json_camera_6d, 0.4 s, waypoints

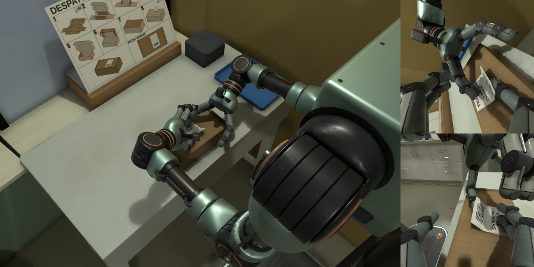R 13 -3 1049, -53 84 -10, -82 -48 32, 107, tips 0 -61 145, 12 61 146, -12 64 146. L -20 -34 1030, 46 -32 83, 4 94 34, 70, tips 0 49 143, 12 -38 147, -12 -38 147. Base. Camera 926, 3 -60 -80
{"right": {"position": [0.013, -0.003, 1.049], "rotation": [-0.224, -0.251, -0.942, -0.816, -0.480, 0.321], "gripper": 0.107, "thumb": [0.000, -0.061, 0.145], "index": [0.012, 0.061, 0.146], "middle": [-0.012, 0.064, 0.146]}, "left": {"position": [-0.020, -0.034, 1.030], "rotation": [0.888, 0.122, -0.443, 0.042, 0.938, 0.344], "gripper": 0.070, "thumb": [0.000, 0.049, 0.143], "index": [0.012, -0.038, 0.147], "middle": [-0.012, -0.038, 0.147]}, "base": [0.000, 0.000, 0.000]}

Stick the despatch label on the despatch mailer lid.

{"right": {"position": [0.021, 0.008, 1.048], "rotation": [-0.233, -0.260, -0.937, -0.817, -0.471, 0.334], "gripper": 0.104, "thumb": [0.000, -0.062, 0.145], "index": [0.012, 0.061, 0.147], "middle": [-0.012, 0.058, 0.147]}, "left": {"position": [-0.020, -0.032, 1.031], "rotation": [0.888, 0.121, -0.444, 0.043, 0.939, 0.341], "gripper": 0.064, "thumb": [0.000, 0.042, 0.146], "index": [0.012, -0.038, 0.147], "middle": [-0.012, -0.038, 0.147]}, "base": [0.000, 0.000, 0.001]}
